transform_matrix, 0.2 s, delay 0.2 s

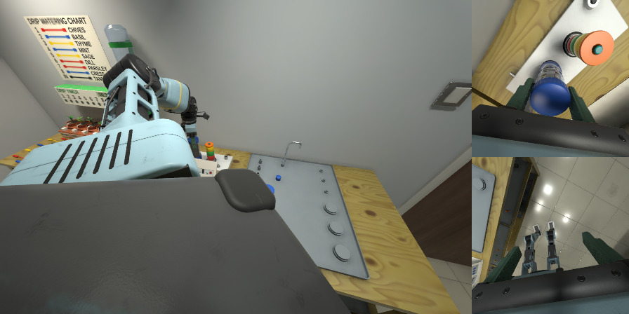R 325 -168 348, 0 0 -100, 0 -100 0, 110. L 195 802 138, -1 0 -100, -16 -99 0, 60. Base. Head 66 39. Camera 115 78 607, 32 71 -63, 91 -41 0
right matrix: 1.000 -0.001 0.004 0.325 -0.001 -1.000 0.002 -0.168 0.004 -0.002 -1.000 0.348; gripper: 0.110
left matrix: 0.987 -0.162 -0.007 0.195 -0.162 -0.987 0.001 0.802 -0.007 0.000 -1.000 0.138; gripper: 0.060
base: 0.000 0.000 0.000
head: 1.151 0.686

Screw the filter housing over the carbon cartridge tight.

left matrix: 0.938 -0.347 -0.007 0.195 -0.347 -0.938 0.002 0.802 -0.007 0.000 -1.000 0.138; gripper: 0.049
